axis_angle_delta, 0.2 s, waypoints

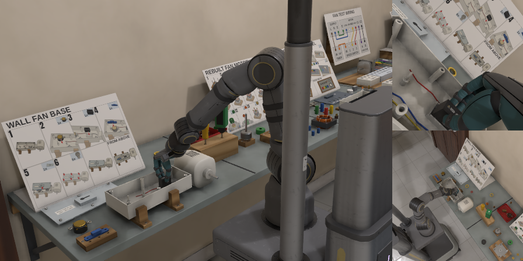R 448 126 75, 3 0 -100, 100 -1 3, 13, tips 13 25 104, 18 51 105, 3 51 105. Base. Camera -542 859 703, 70 -62 -36, -68 -73 -5

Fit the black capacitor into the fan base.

position: 0.0 0.0 -0.7; gripper: 0.0; thumb: 0.1 1.3 -0.4; index: 0.0 -0.9 -0.3; middle: 0.0 -0.5 -0.2
base: 0.0 0.0 0.0
